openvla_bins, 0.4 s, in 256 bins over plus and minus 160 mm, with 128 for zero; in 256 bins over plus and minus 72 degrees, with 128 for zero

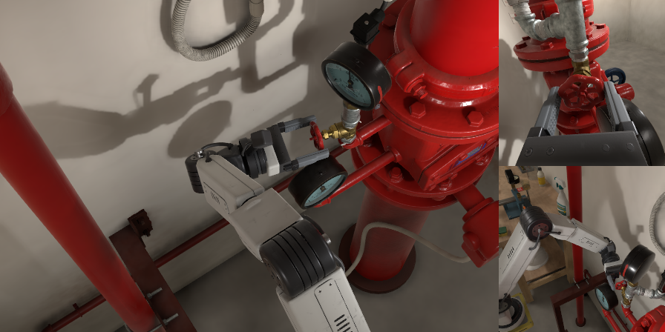R 108 -47 1366, 95 -30 8, 31 89 -35, 52. Camera 2429, -3 -38 -92

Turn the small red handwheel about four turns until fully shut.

128 128 128 147 121 130 250
